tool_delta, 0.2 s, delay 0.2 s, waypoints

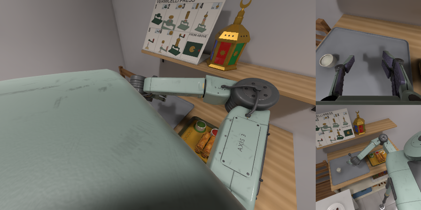R 4 399 519, 34 70 63, 88 0 -47, 74. Base. Head 58 42. Camera 516, 0 67 74, 100 0 0

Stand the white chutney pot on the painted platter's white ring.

R508399511524503478499 B499500500
